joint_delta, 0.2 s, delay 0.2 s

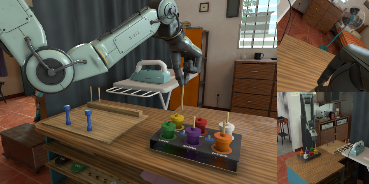R joints -1 21 101 7 -82 -9, 700 61 225, 6 2 -100, 98 21 7, 0, tips 20 44 149, 22 66 150, 8 53 81, -14 50 71. Torso joints 710. Base. Camera 251 -484 349, 42 87 -23, 90 -44 -1

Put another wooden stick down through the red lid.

R566534456524508463500t500504499i500497499m500500499r500500501 B500500500
